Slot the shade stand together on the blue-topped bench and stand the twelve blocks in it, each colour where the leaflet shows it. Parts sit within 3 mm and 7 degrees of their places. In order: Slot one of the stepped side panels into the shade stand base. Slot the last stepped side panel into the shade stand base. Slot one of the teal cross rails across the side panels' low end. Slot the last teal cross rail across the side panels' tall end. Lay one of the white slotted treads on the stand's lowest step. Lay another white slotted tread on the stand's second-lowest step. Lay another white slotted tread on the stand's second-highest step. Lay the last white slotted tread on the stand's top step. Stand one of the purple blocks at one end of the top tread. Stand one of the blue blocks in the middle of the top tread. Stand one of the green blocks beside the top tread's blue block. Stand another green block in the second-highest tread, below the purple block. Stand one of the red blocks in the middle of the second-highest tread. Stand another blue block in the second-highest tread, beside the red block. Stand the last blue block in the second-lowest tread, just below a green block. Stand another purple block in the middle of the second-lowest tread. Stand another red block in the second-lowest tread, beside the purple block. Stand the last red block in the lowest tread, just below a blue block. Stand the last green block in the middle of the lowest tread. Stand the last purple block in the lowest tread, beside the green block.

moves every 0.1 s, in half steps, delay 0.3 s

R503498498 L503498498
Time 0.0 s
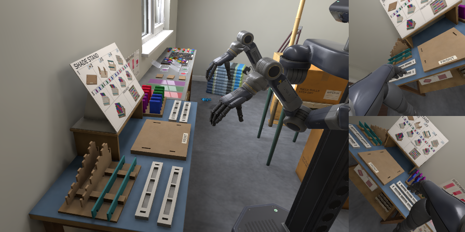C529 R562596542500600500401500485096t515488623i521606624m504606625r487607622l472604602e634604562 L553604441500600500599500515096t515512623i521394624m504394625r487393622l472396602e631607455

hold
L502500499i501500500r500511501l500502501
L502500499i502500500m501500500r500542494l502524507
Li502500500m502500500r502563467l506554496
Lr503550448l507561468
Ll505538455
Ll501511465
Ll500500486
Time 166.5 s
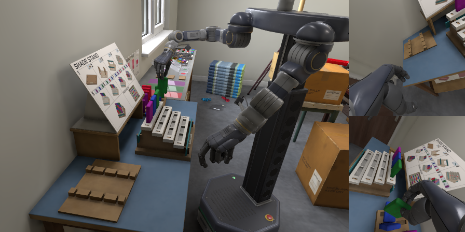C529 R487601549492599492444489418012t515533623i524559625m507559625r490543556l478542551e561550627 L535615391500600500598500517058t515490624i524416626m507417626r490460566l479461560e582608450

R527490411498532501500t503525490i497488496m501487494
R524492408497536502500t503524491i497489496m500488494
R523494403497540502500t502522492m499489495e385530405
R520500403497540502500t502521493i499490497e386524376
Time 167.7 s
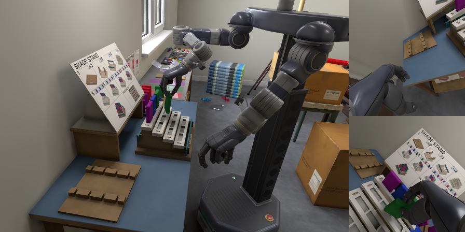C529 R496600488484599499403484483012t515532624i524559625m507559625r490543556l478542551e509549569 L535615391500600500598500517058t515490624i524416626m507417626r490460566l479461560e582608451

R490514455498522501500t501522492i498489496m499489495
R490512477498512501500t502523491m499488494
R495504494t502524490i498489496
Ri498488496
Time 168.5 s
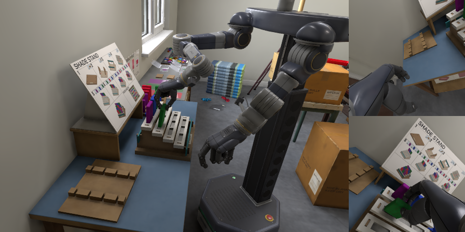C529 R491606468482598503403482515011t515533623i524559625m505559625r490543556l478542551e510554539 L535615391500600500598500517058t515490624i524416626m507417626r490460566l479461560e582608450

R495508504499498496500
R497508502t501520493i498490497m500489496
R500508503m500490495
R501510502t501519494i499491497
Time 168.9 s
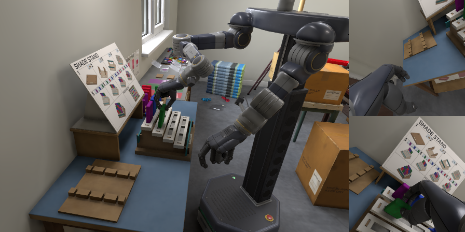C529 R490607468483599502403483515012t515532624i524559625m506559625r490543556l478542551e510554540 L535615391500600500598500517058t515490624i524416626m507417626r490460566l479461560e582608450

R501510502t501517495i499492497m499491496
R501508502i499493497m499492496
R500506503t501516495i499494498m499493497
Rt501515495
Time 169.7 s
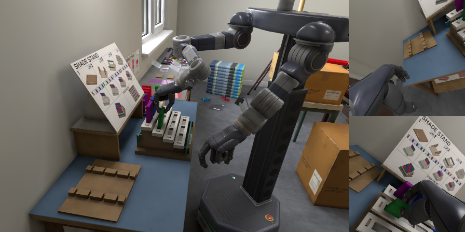C529 R489610468484599502402484514012t515532624i524559625m506559625r490543556l478542551e510556540 L535615391500600500598500517058t515490624i524416626m507417626r490460566l479461560e582608450

Rt500499500i500500501m499500500
Rt500498500i500501500m499501500
Rt500497500i500503500m500503500
Rt500497500i500504500m500504500
Rt500493500i500509500m500509500r500499502l500499501
Rt500490500i500512500m500512500r500497503l501498505
Rt500493500r500498506l500499503
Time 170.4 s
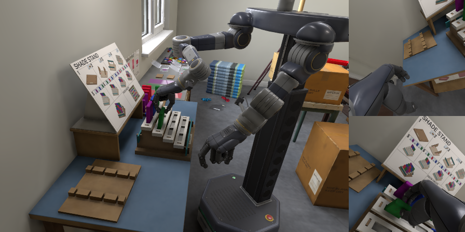C529 R489610468484599502402484514018t515529624i524561626m506561625r490543556l478542551e510556540 L535615391500600500598500517058t515490624i524416626m507417626r490460566l479461560e582608450

Rr500499504l501498505
Rl500499504
Rr500500502
Rr500500502
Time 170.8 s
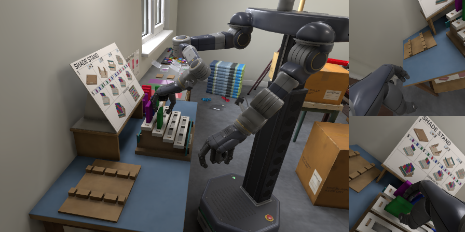C529 R489610468484599502402484514038t514520624i524573626m506573625r490540561l478540555e510556540 L535615391500600500598500517058t515490624i524416626m507417626r490460566l479461560e582608450

R504498502501500504500r500500502l501500501
R506498501500500510500r500500502l501500501
R507488499501500514500r500500502
R510470500502500516500r500500502e500480487
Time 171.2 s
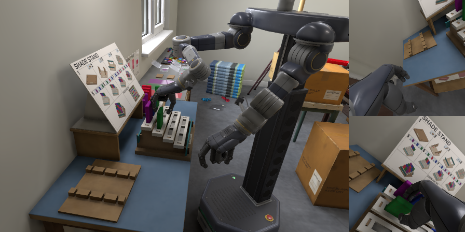C529 R489610468484599502402484514040t514519624i524574626m506574625r490540563l478539558e510556540 L535615391500600500598500517058t515490624i524416626m507417626r490460566l479461560e582608450

R511458514501504512500e498474497
R512456539499514506500
R509462567497522500500e492486532
R503468592496530498500e489466547
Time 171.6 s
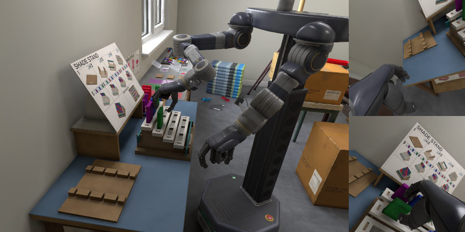C529 R490606468474596504405474514040t514519624i524574626m506574625r490540566l479539559e510555538 L535616391500600500598500517058t515490624i524416626m507417626r490460566l479461560e582608450

R496476605496534495500e487446558
R489482610496536495500e493432566
R486488612496538495500e500428566
R482496610496538495500e508428565
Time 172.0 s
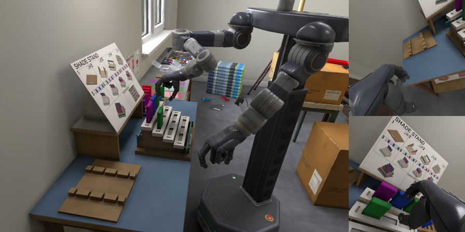C529 R492599481474596506408473529040t514519624i524574626m506574625r490540566l479539559e509549545 L535616391500600500598500517058t515490624i524416626m507417626r490460566l479461560e582608450

R478506608496536495500e514432563
R475514608498536497500e517442558
R474520607498538497500e514472557
R472528603495538497500e512500564
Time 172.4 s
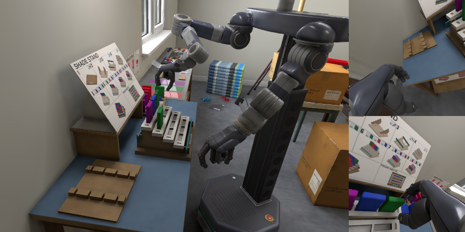C529 R488597508479597509421478557040t514519624i524574626m506574625r490540566l479539559e509534560 L535615391500600500598500517058t515490624i524416626m507417626r490460566l479461560e582608450

R472534601495536497500e512514564
R471536599496536495500e514518560
R471536599498536497500e515520555
R474536599496534498500e517524555
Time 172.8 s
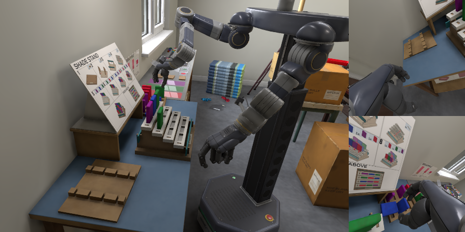C529 R482603531485598511439482577040t514519624i524574626m506574625r490540566l479539559e512527574 L535615391500600500598500517058t515490624i524416626m507417626r490460566l479461560e582608450

R472536598496534498500e517522548
R470536597498534497500e515524539
R464536594496534498500e513528533
R457540592496536498500
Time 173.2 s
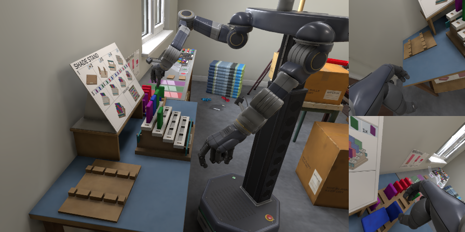C529 R477610550490599511459486590040t514519624i524574626m506574625r490540566l479539559e516531587 L535615391500600500598500517058t515490624i524416626m507417626r490460566l479461560e582608450

R448542583496536498500
R441546571495536497500
R445544550496530498500
R459540529499520498500
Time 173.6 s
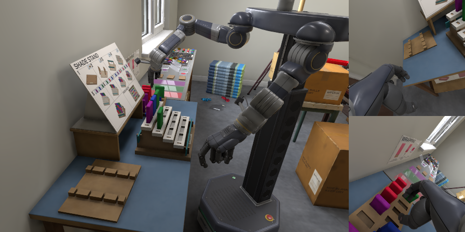C529 R467620574496599510487490599040t514519624i524574626m506574625r490540566l479539559e519537595 L535615391500600500598500517058t515490624i524416626m507417626r490460566l479461560e582608450

R479526512500512500500
R494510502
hold
hold
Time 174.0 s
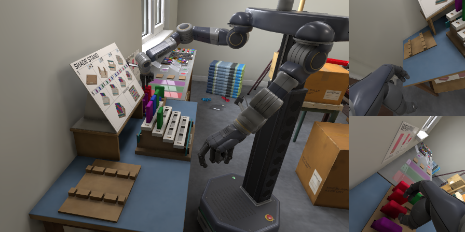C529 R457630584500600507507493599040t514520624i524574626m506574625r490540566l479539559e517548591 L535615391500600500598500517058t515490624i524416626m507417626r490460566l479461560e582608450

hold
hold
R500498497
R502498496
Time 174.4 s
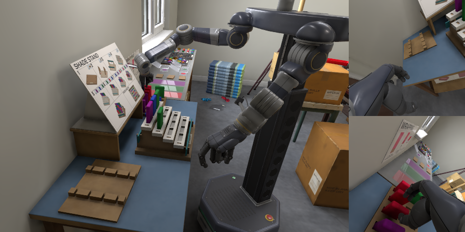C529 R457630585500600507508493599040t514520624i524574626m506574625r490540566l479539559e516550590 L535615391500600500598500517058t515490624i524416626m507417626r490460566l479461560e582608451

R502498496
hold
hold
hold
R503510500t501508500i500491500m501491500
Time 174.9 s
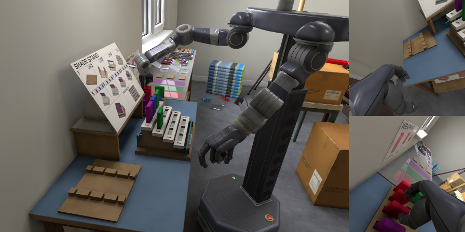C529 R456630584499600507508493599040t514520624i524574626m506574625r490540566l479539559e516550590 L535615391500600500598500517058t515490624i524416626m507417626r490460566l479461560e582608450

R506524501t501512500i500487500m501488500
R506526501t500511500i500487500m500487500
R503522500t500509500m500494500
R502512499t500503500i500496500m500496500
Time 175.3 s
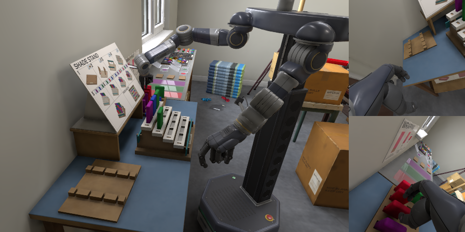C529 R456632584500600507508493599031t515523624i524569626m506569626r490540566l479539559e516551589 L535615391500600500598500517058t515490624i524416626m507417626r490460566l479461560e582608450

Rt501504498i499495498m500496498
R503498500t502518493i498489496m499490495r500500498l500500498
Rt503529488i497485494m499486493r500500497
Rr500500497l501500497
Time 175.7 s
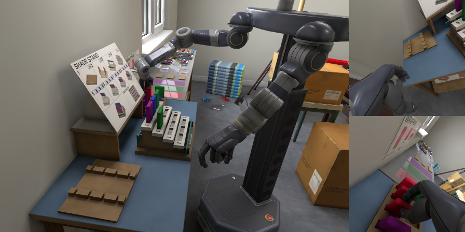C529 R456636584500600507508493599015t515531625i524560626m507561626r490540566l479539559e516554588 L535615391500600500598500517058t515490624i524416626m507417626r490460566l479461560e582608450

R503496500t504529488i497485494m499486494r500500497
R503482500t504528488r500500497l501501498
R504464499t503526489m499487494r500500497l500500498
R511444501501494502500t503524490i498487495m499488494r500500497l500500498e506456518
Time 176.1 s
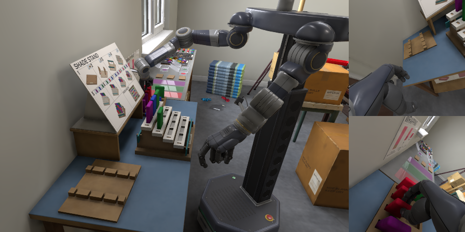C529 R456636584499600507508493599011t515533624i523559625m507559625r490540563l479539557e516554589 L535615391500600500598500517058t515490624i524416626m507417626r490460566l479461560e582608450

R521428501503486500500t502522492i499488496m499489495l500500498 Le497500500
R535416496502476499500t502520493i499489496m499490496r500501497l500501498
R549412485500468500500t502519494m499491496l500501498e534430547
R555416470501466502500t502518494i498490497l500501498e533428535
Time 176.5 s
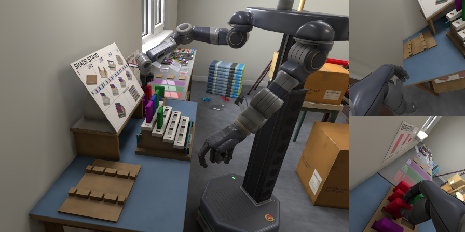C529 R458627585498600508505492600011t515533624i523559625m506559625r490540560l479540554e517549591 L535615391500600500598500517058t515490624i524416626m507417626r490460566l479461560e583608451

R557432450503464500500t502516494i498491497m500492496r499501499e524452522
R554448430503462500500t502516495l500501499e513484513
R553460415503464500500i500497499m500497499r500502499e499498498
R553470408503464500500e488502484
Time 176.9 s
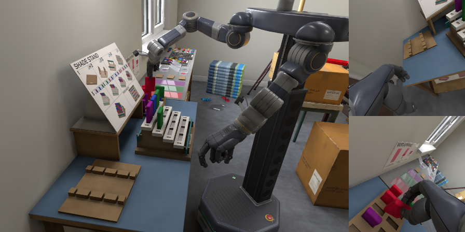C529 R466611581496600509485491598012t515532624i524559625m506559625r490541557l478541552e524533601 L535615391500600500598500517058t515490624i524416626m507417626r490460566l479461560e582608450

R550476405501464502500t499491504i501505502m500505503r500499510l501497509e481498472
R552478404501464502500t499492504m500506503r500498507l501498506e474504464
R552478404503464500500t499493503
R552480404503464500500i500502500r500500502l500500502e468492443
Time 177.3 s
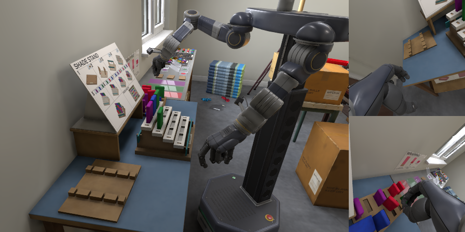C529 R479601561492599510454488588000t516543621i523553624m506552622r490542556l478542551e525531601 L535616391500600500598500517058t515490624i524416626m507417626r490460566l479461560e582608450

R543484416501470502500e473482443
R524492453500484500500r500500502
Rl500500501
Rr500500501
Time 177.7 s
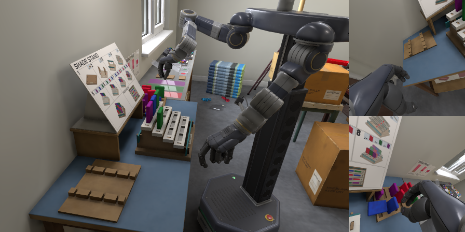C529 R489597540488599509432486572007t515536624i524558625m506558625r490540564l479539558e519530591 L535615391500600500598500517058t515490624i524416626m507417626r490460566l479461560e582608450

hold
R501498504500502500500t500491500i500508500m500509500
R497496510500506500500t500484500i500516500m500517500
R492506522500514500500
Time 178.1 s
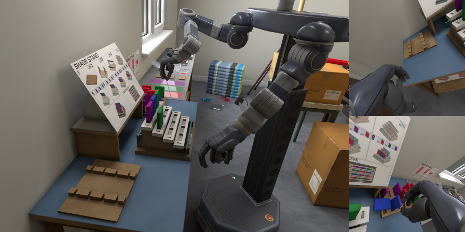C529 R491596536488599508430486570008t515536624i523558625m506558625r490540566l478539559e517529587 L535615391500600500598500517058t515490624i524416626m507417626r490460566l479461560e582608450

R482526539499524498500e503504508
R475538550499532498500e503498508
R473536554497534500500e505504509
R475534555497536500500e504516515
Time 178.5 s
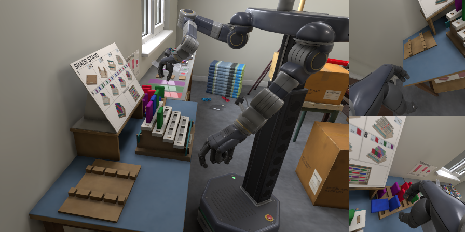C529 R490597538489599509433486573035t515523624i524572625m506572625r490540566l478539560e517530588 L535615391500600500598500517058t515490624i524416626m507417626r490460566l479461560e582608450

R473536557499536498500e502526516
R473538557499534498500e501528512
R473542557499534498500
R474542558499534498500
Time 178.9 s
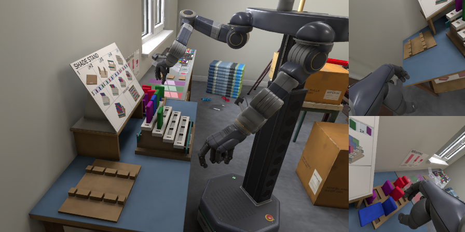C529 R483606552493599510457488590040t515520624i524574625m506575625r490540566l478539560e518531591 L535615391500600500598500517058t515490624i524416626m507417626r490460566l479461560e582608450

R473540557499536498500
R473536557499536498500
R472532555498534501500e497526500
R474528545498528501500e495520494 Le500500500
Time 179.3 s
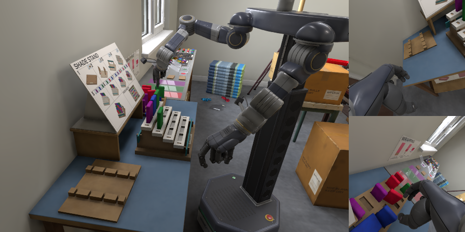C529 R477616564498600510482490598040t515520624i524574625m506575625r490540566l478539560e519538594 L535615391500600500598500517058t515490624i524416626m507417626r490460566l479461560e582608450

R482528529500518500500
R491520515500510500500
R498506504
hold
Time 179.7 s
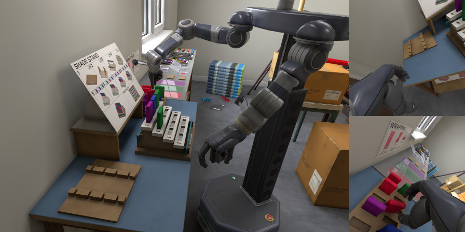C529 R471623575501600509506491599040t515520624i524574625m506575625r490540566l478539560e519544595 L535616391500600500598500517058t515490624i524416626m507417626r490460566l479461560e583608451

hold
R503498500
hold
hold
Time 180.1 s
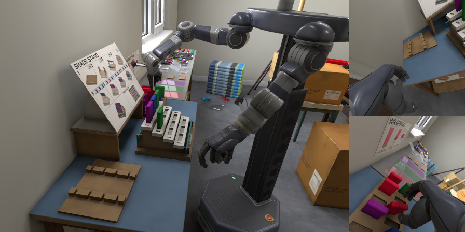C529 R470625576501600509508491599040t515520624i524574625m506575625r490540566l478539560e518546594 L535615391500600500598500517058t515490624i524416626m507417626r490460566l479461560e582608450

R503498500
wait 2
R502492503500496500500
R504488505500490500500
R504494505500480500500
R502500503500470500500
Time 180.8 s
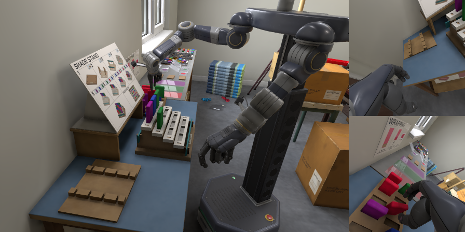C529 R470625577501600509508491599040t515520624i524574625m506575625r490540566l478539560e519546595 L535615391500600500598500517058t515490624i524416626m507417626r490460566l479461560e582608450

R501500504500466497500
R502500506500466497500e511480514
R504508505500476500500
R502514503500486500500
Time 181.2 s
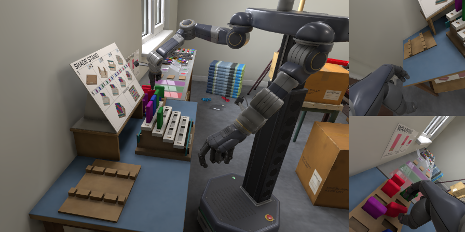C529 R470624578500600509494491599040t515520624i524574625m506575625r490540566l478539560e521544598 L535615391500600500598500517058t515490624i524416626m507417626r490460566l479461560e582608450

R501510502500494500500
R503502500
hold
hold
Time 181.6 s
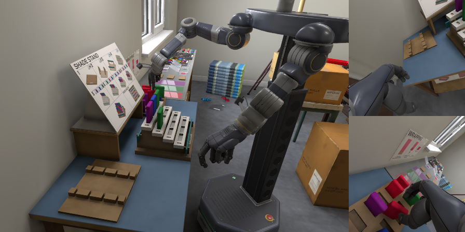C529 R470627579500600509474491596040t515520624i524574625m506575625r490540566l478539560e523542600 L535615391500600500598500517058t515490624i524416626m507417626r490460566l479461560e582609450

R502512499t500505500i500496500m500496500
R502528499t500513500i500488500m500488500
R502532499m500488500
R502526499i500492500
R504514499t501510497i499495498m500495498r500500499l500500499
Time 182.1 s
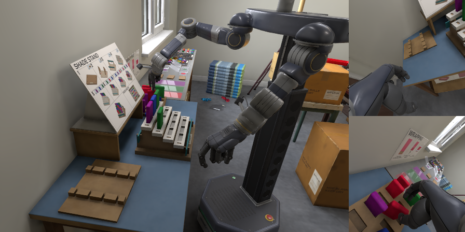C529 R470628579499600509474491596038t515520624i524573625m506574625r490540566l478539560e523543600 L535615391500600500598500517058t515490624i524416626m507417626r490460566l479461560e582609450

Rt500501500i500497500m500497500r500499500l501500500
R503498500t501511497i499494499m500494498r500500499l501500499
Rt503526489i498486495m500487494r500500497l500500498
Rt505537481i497481492m499482491l500500497
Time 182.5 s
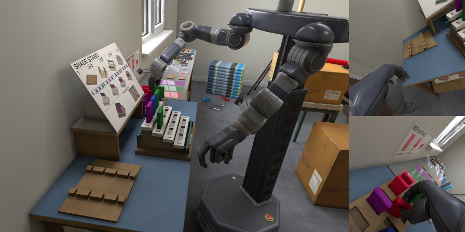C529 R470634579499600509474491596016t515532624i524562625m506562625r490540566l478539560e522547600 L535615391500600500598500517058t515490624i524416626m507417626r490460566l479461560e582609450

R502496499t504532484i498484493m499485492r500500497
R502482499t503530487i498484494m499485493r500500497l501501498
R504464499t503527488i498485494m500486493l501501498
R514448502501496502500t502524490i498486495m500487495r500500497l501501498e511462514
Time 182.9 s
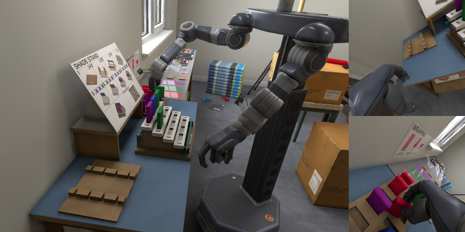C529 R470634579499600509474491596012t515534624i523561625m506560625r490540564l479539558e522547600 L535615391500600500598500517058t515490624i524416626m507417626r490460566l479461560e582609450

R526436497500488503500t502521492i498488496m500489496l500500498e518450519
R541426488501480502500t501519493i498490497m499490496r500501497l500500498e524440522
R553420474501472502500t501517494i498491497m499491496l500500498
R552426449501468502500t501515495i498492497m499492496l500501498e517460509
